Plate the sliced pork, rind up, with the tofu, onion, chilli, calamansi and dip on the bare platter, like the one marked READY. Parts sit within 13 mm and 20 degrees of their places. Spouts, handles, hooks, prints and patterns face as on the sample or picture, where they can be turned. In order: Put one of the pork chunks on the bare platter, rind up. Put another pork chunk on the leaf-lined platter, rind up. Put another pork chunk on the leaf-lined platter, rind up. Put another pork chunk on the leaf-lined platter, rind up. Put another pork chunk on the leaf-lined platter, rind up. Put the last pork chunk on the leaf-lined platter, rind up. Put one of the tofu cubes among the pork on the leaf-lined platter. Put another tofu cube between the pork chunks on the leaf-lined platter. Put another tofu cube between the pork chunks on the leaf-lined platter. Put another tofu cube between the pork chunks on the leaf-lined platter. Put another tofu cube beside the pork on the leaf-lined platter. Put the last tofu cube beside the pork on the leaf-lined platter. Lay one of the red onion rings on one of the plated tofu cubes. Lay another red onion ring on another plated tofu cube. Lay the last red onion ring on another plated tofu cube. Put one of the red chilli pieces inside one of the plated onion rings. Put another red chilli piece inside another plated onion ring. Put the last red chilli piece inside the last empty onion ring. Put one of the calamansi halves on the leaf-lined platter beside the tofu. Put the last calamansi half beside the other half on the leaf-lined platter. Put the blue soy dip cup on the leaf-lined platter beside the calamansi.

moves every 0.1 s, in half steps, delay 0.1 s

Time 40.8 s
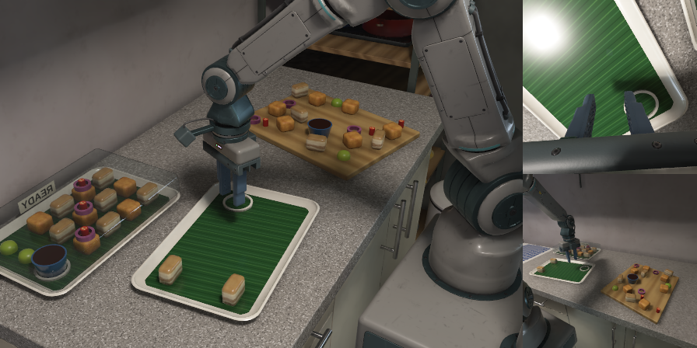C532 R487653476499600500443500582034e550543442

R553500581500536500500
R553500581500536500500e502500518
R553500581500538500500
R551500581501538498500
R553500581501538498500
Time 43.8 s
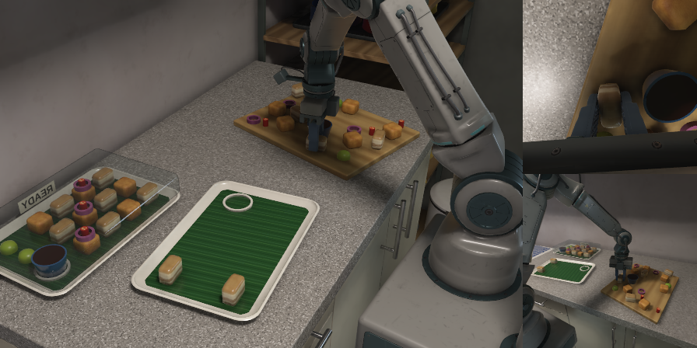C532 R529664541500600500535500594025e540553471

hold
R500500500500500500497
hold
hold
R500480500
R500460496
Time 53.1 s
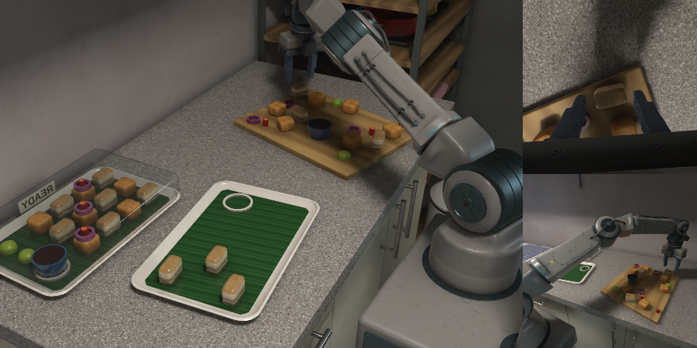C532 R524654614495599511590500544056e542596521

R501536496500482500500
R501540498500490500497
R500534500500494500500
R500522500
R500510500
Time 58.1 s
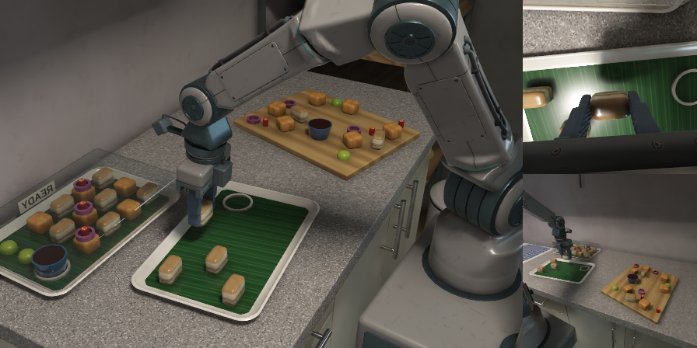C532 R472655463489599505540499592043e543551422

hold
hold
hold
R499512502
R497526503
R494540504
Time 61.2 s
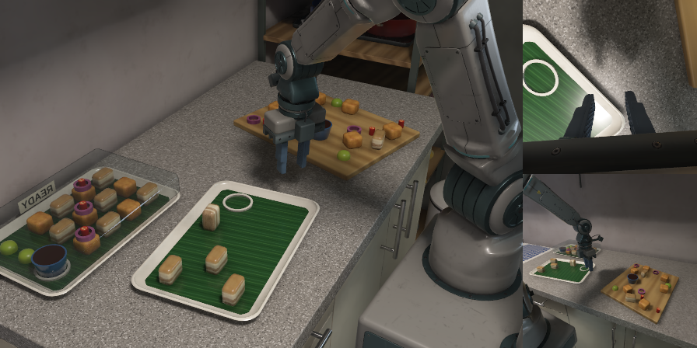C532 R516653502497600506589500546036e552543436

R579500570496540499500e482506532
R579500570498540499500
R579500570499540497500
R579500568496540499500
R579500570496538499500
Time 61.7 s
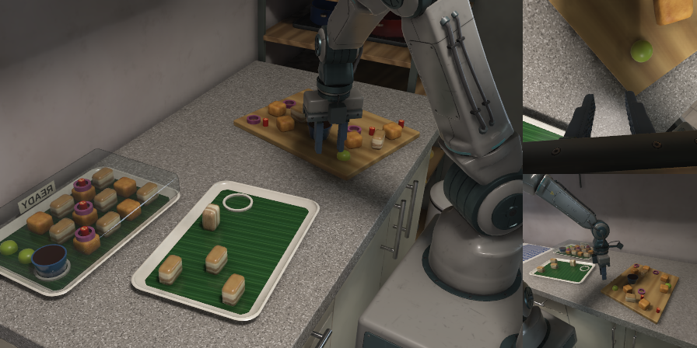C532 R536653520499600503599500511036e549544445

R578500567496538499500e472518558
R577500569498540499500e471522562
R579502570498536499500e478522571
R578504567498530499500e487522576
R565506556500520500500e494520564
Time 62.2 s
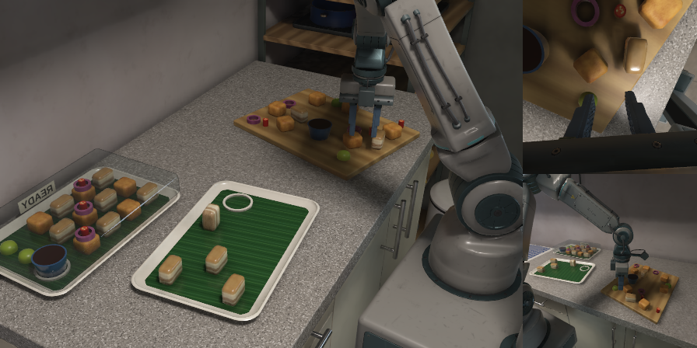C532 R556654538500600500598500478036e543549462

R545506540500510500500
R523504519
R508502507
hold
hold
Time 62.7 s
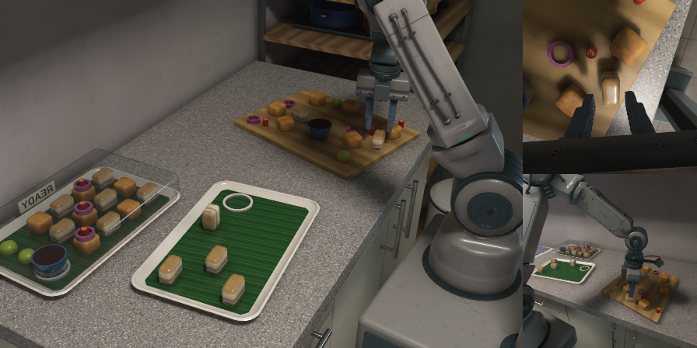C532 R565655545500600500596500471036e542552472

R501510503500510500500
R503522503500518500497
R503536503500516500500
R501540503500508500497
R502532501
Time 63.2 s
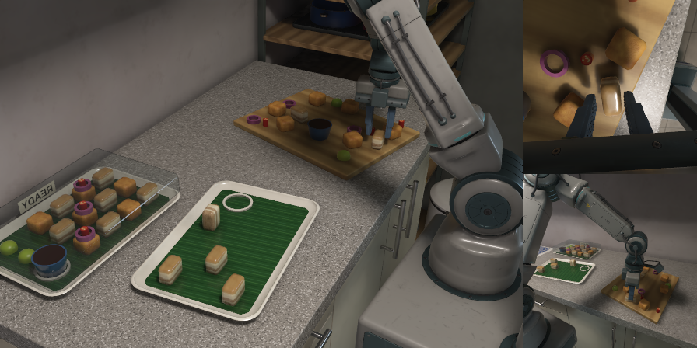C532 R565660546500600500593500463030e540554475

R500520500
hold
R501502498
hold
R500500500500500500497
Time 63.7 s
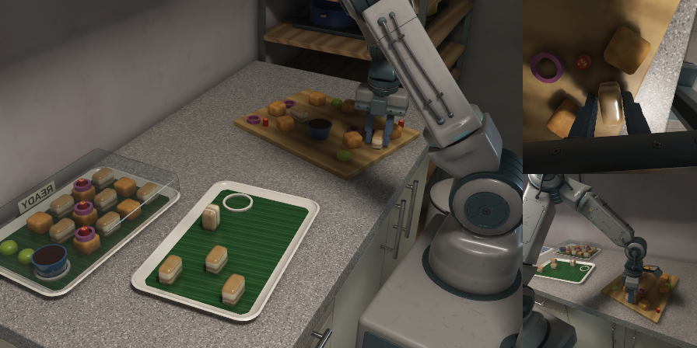C532 R565664545500600500593500462030e539556477

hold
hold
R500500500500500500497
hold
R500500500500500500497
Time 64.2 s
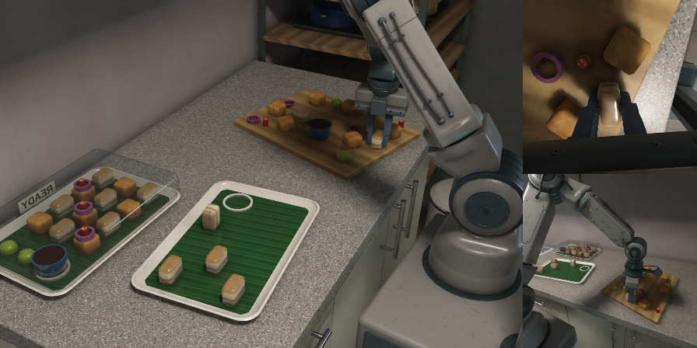C532 R565664546500600500593500462024e539556477

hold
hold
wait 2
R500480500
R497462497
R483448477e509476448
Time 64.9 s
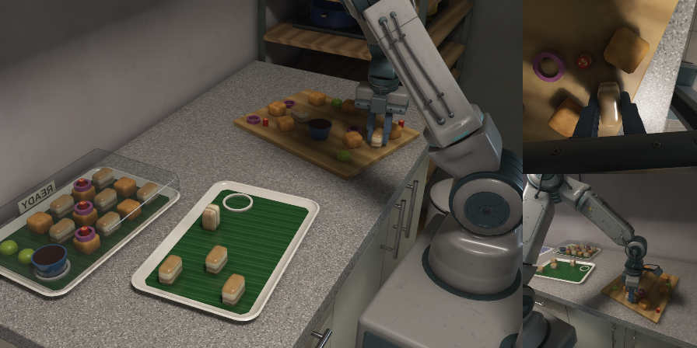C532 R565661546500600500593500462023e539555477

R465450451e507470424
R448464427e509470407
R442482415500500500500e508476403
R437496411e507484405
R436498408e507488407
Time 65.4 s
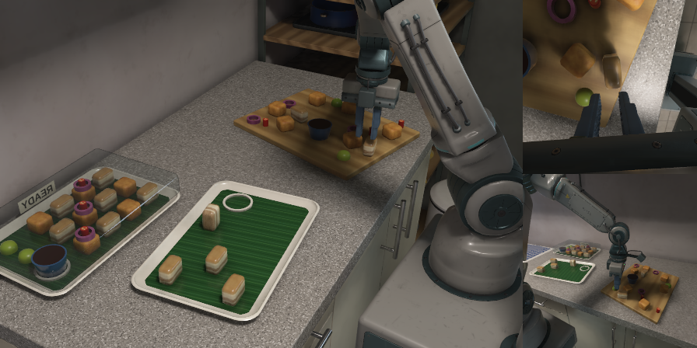C532 R554652530500600500593500462021e542549458

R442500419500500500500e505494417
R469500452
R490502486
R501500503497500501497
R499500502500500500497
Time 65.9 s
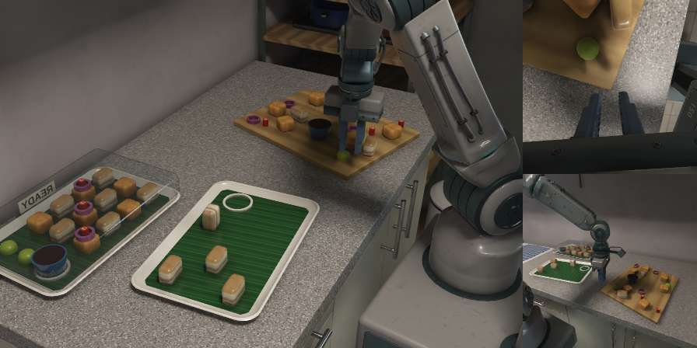C532 R545653517500600500592500462021e543547442

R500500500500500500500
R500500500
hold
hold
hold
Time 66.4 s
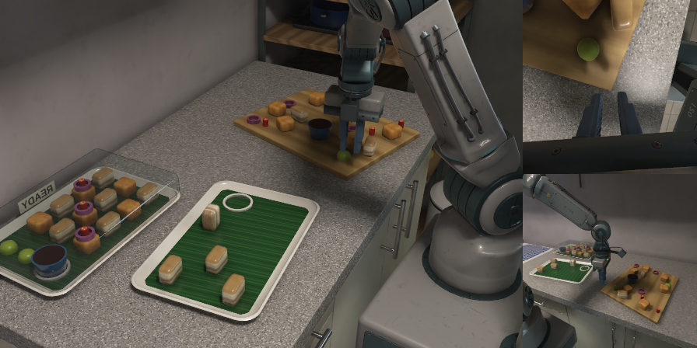C532 R545652517500600500592500462018e543547442

R508500514500500500515
R519500528500498500500
R533500549500496500500
R545500563500494500500
R550502572500492500500
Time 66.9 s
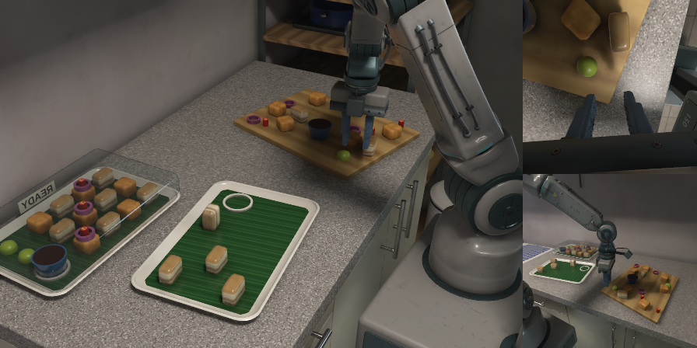C532 R549652524500600500593500464033e543547448

R548504571500492500500e495512573
R536510554500494500500
R522514534
R512510515
hold
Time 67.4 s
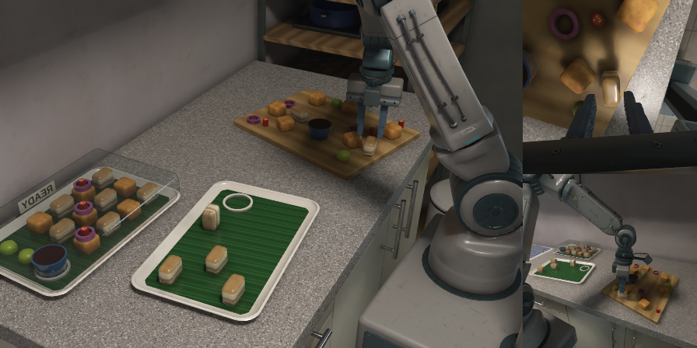C532 R559655538500600500595500468033e542550464

hold
hold
R500512500500502500500
R500526500500506500497
R500538500
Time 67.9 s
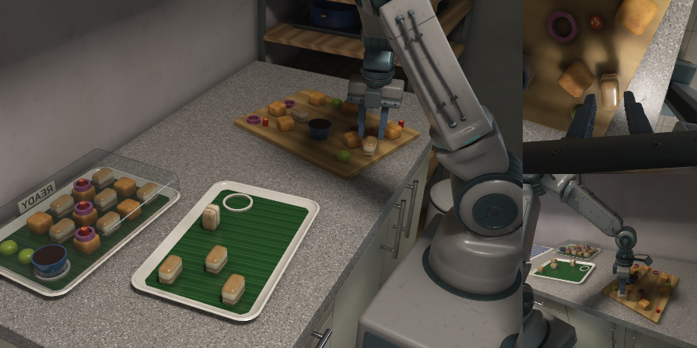C532 R559656538500600500595500467033e542550465

R500540500
R500530500
R500518500
R500508500
R500502500500500500497
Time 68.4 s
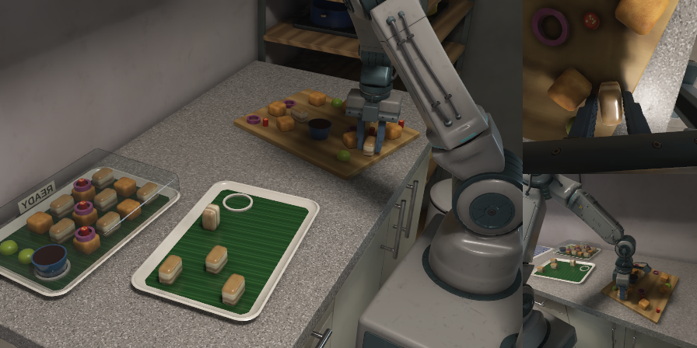C532 R559664538500600500594500466030e539553470

R500500500500500500497
R500500500500500500497
hold
R500500500500500500497
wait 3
R502480501
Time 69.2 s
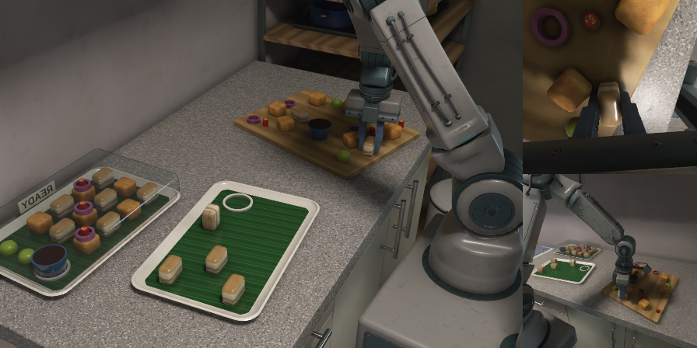C532 R559664538500600500594500466023e539553470

R497460497
R482446474e512478445
R464448448500502500500
R447464425
R440484414
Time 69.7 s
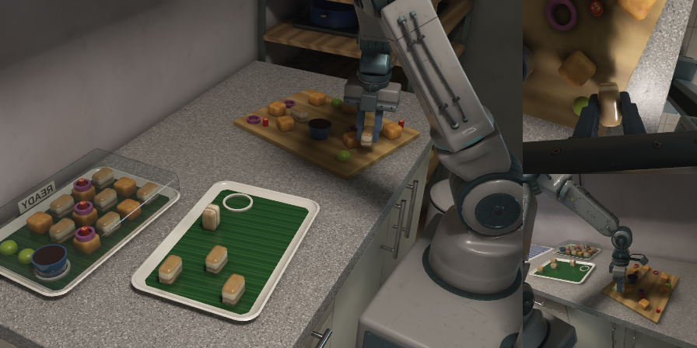C532 R555655533500600500594500465023e542549459

R437496411500502500500e507494405
R436500408
R435500406500502500500
R434500407
R434500407500502500500
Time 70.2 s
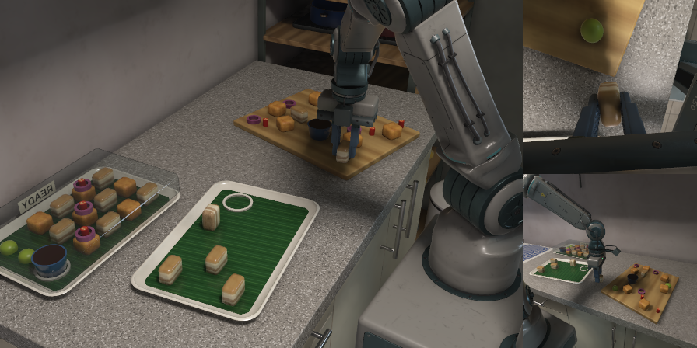C532 R539652510500600500593500464023e545547435

R434500407
R437500406
R436500408499502502500
R436502408e510530421
R436502408498502499500
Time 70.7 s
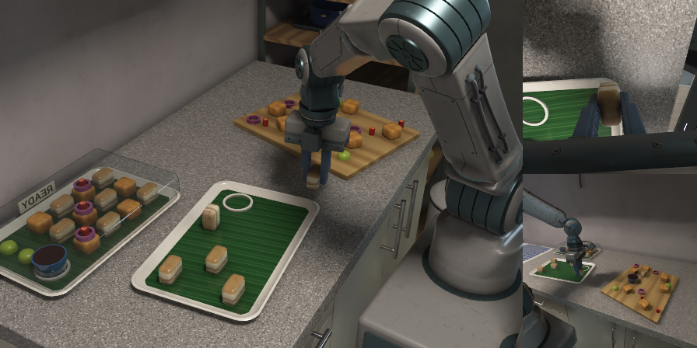C532 R522652486500600501593500462023e547552412

R436502408498502499500
R436504408499502502500
R437504411499502502500
R439506416
R452510433
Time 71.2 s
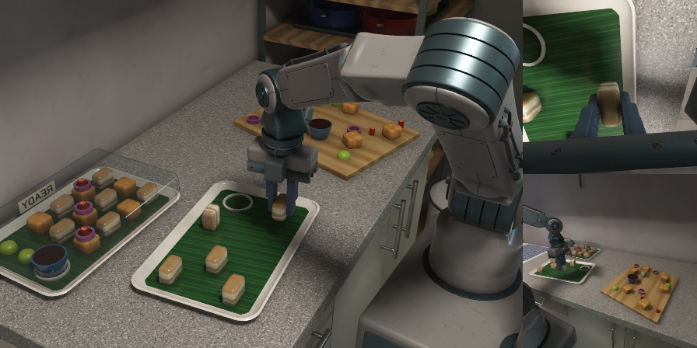C532 R506653462500600500592500461023e551560394

R467512456
R484508479
R494502493
hold
hold
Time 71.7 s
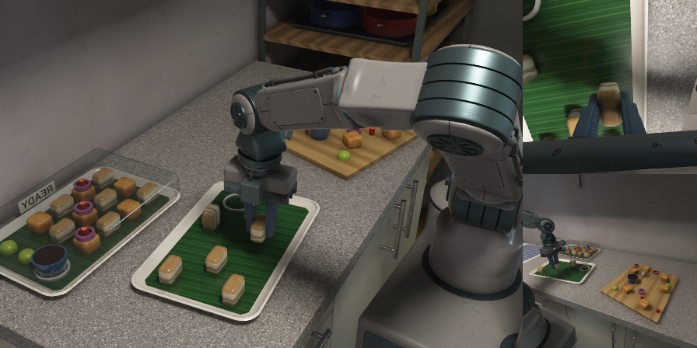C532 R498655451500600500592500460023e551564389

R501514503e491510495
R501528503500502500500
R501542503
R501546503
R503538503
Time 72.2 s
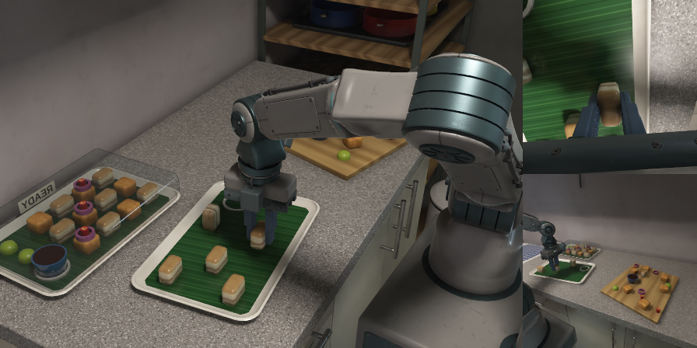C532 R498660452500600500591500460023e549566389

R501526503
R500512500
R500506500500500500511
hold
hold
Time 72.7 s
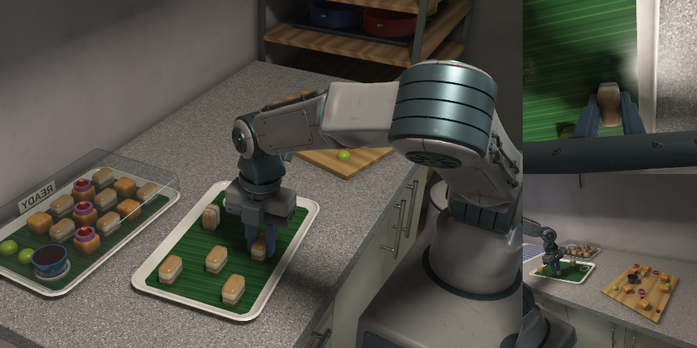C532 R498667452500600500591500460025e546568389

hold
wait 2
R500482500
R499462502
R499448504
R496448505497500501503
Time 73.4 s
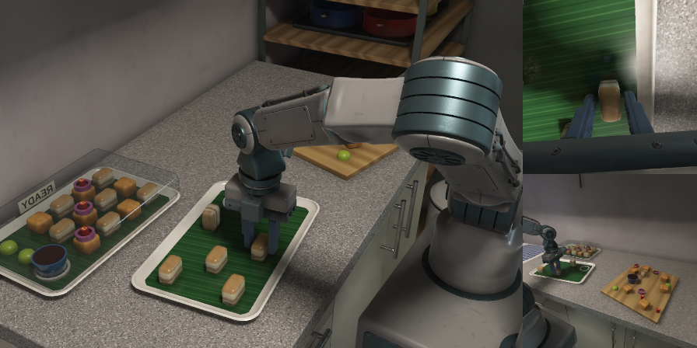C532 R498663452500600500591500460034e547567389

R483454513487498506500e500472534
R471464521474498512500e480462567
R461476530465498515500e464460591
R461486530463498514500e457466599
R459490530462498516500e451478597
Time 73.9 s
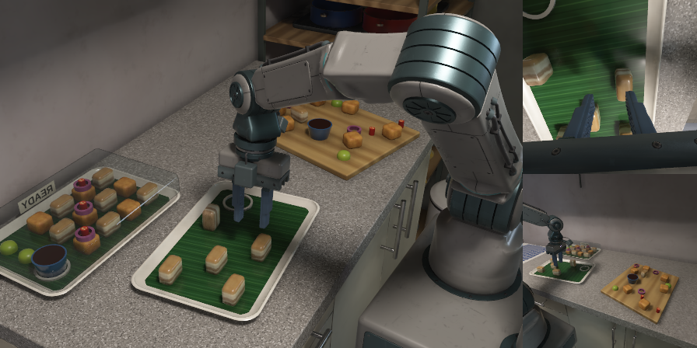C532 R493653456493599484592500461037e546559401

R459492530462498516500
R459496532462498516500
R459496532462498516500
R460498532462498516500
R462500533463498514500
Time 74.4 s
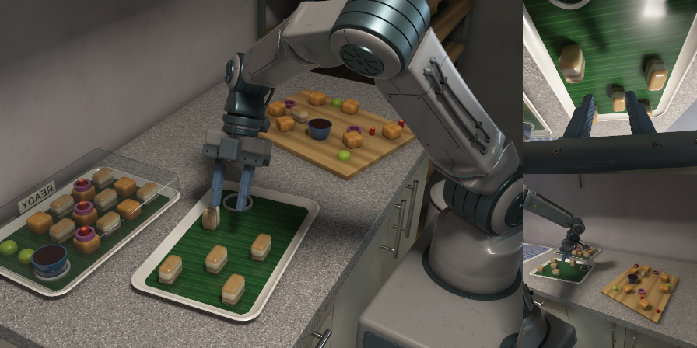C532 R482651464481586453593500463037e533557425

R466508530470500512500e445538567
R472514524478500509500
R483510513
hold
hold
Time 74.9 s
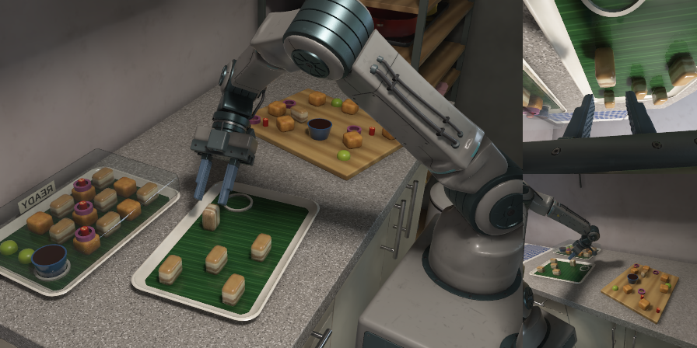C532 R475652471475571434593500464037e521564441

R503500499500500500500
R502504501
R500516500500496500500
R501534498500494500500
R500550500
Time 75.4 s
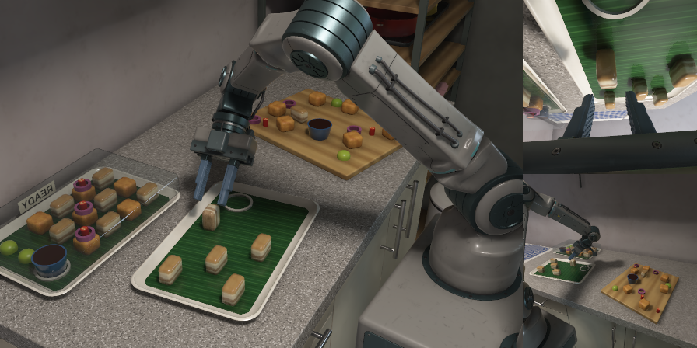C532 R475653471475571434594500465037e520565441

R500556500e471534504
R500544500
R501528498
hold
R502502501
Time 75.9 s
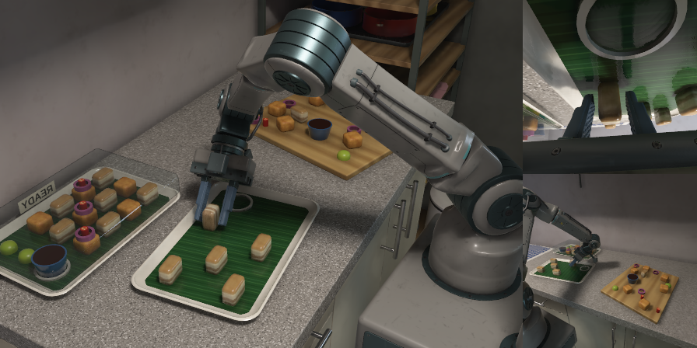C532 R475665471476571434594500466037e515572443

hold
R500500500500500500497
hold
hold
R500500500500500500497
hold
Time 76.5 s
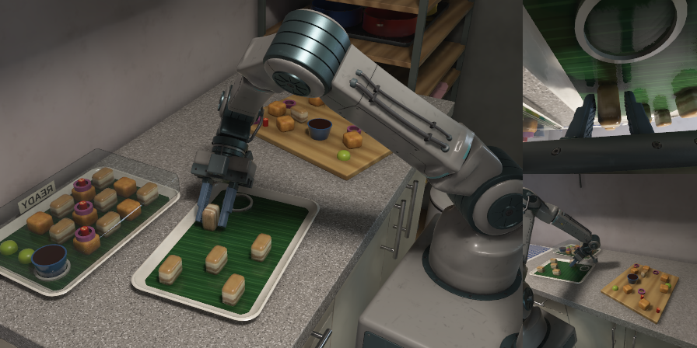C532 R475665471476571434594500466034e514572443

R500500500500500500497
hold
R500500500500500500497
hold
R500500500500500500497
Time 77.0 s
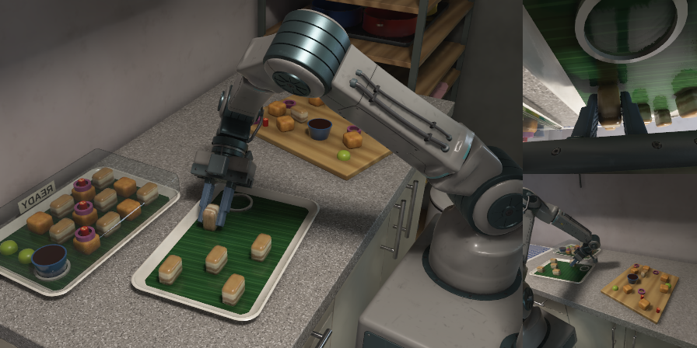C532 R475665471476571434594500466025e514572443

hold
hold
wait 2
R500480500
R502462501503500499500
R501458503512500496500
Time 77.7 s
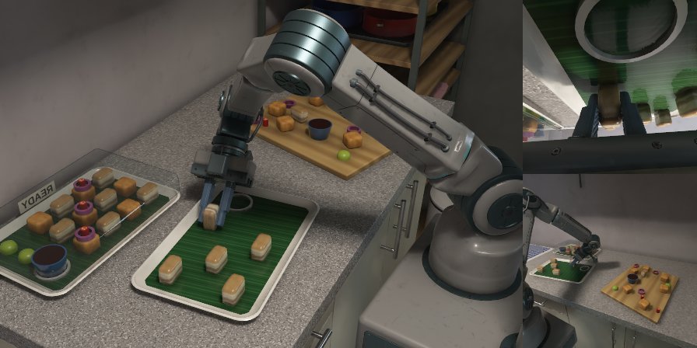C532 R475664471476571434594500466024e515571443

R501466503522500493500
R499476502531500490500e527480444
R501482503535502487500e526486435
R499486502537502486500e524490434
R499484502536502488500e524494436
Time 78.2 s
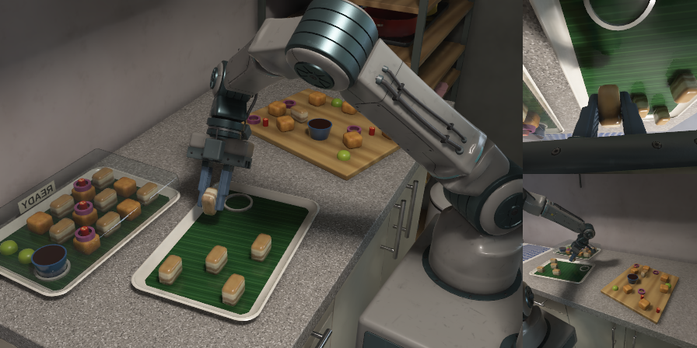C532 R475656471481584449594500466024e522565432

R499484502536502488500
R498486499535502487500
R497488497535502485500
R498490495537502486500
R496490492536500488500
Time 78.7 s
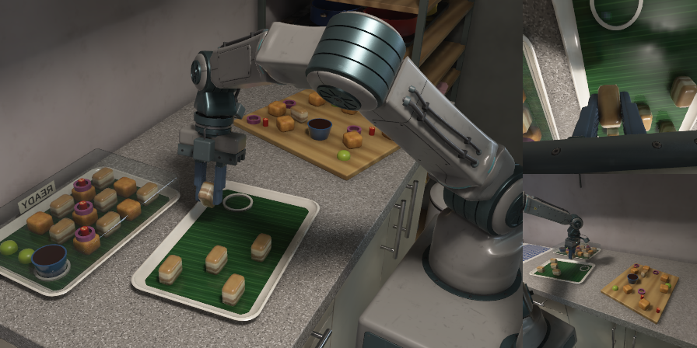C532 R474653471492597479593500464024e527565416

R497492490535500487500
R496494492535502485500e502546430
R495498492535502485500
R495498490535502485500
R495498490536502488500
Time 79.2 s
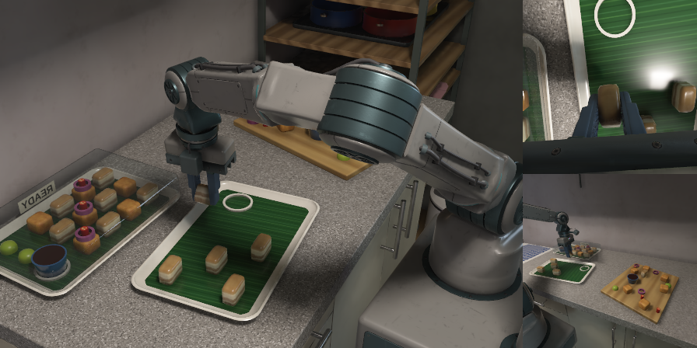C532 R474651469504599510593500463024e529575398

R497498490536502488500
R495500490535500485500
R496502492535502485500
R496504492535502485500
R499506491535502485500
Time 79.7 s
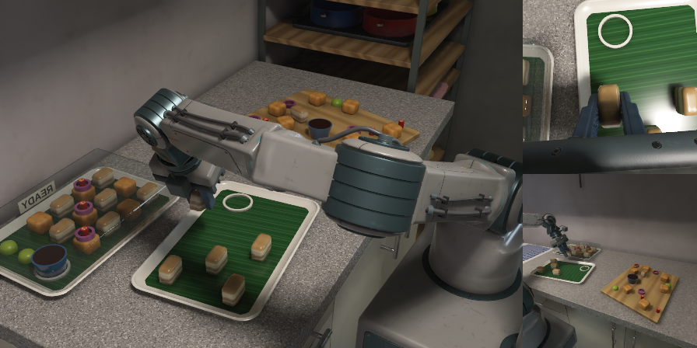C532 R472651466517590541592500461024e529590385

R498508495535502485500e495580466
R499516497530502488500e495576473
R499520497525500490500e498568478
R500514500515500495500e498540489
R502504501505500498500
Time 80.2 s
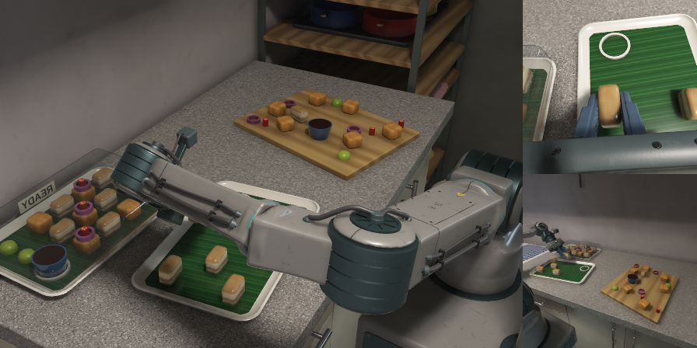C532 R472654465527573563592500460024e528609377

hold
hold
R501514503
R504530506
R507544509
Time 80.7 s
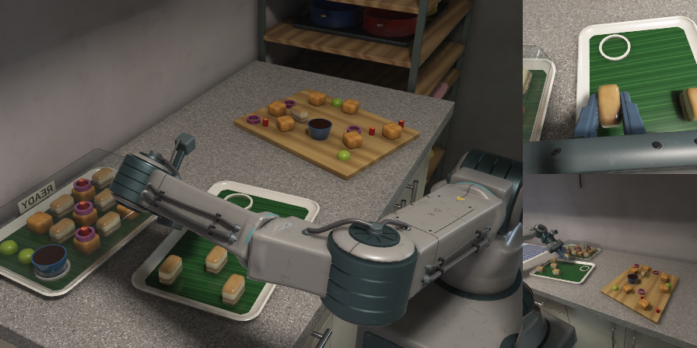C532 R472656465528571565592500460024e528611376

R507550509
R504542506
R501528503
R500514500
R500506500500500500513
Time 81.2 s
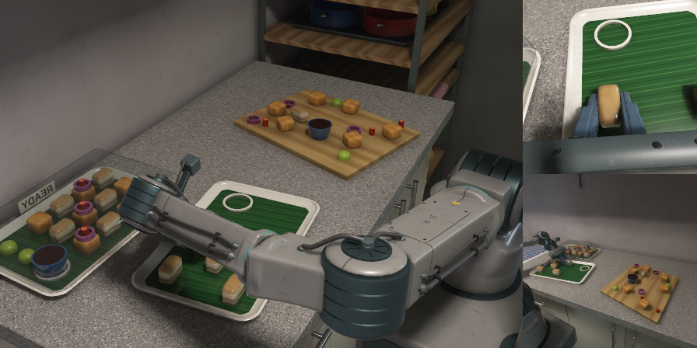C532 R474666467528571565592500460024e527615376

hold
R500500500
hold
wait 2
R500480500
R502458505
